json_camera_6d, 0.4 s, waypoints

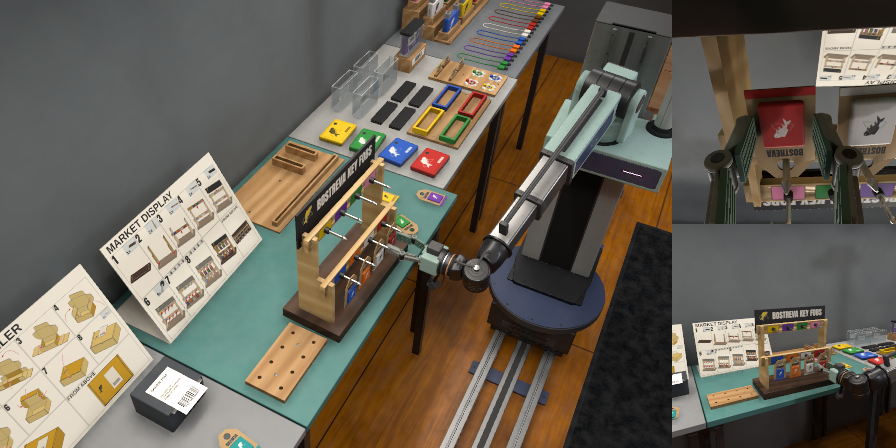R 162 51 1771, -85 -35 38, -52 58 -63, 45. Base. Camera 2148, 0 -73 -68
{"arm": {"position": [0.162, 0.051, 1.771], "rotation": [-0.004, 0.734, 0.679, -0.519, 0.578, -0.629], "gripper": 0.045}, "base": [0.000, 0.000, 0.000]}

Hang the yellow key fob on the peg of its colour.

{"arm": {"position": [0.194, 0.060, 1.760], "rotation": [0.014, 0.737, 0.675, -0.519, 0.582, -0.625], "gripper": 0.045}, "base": [0.000, 0.000, 0.000]}
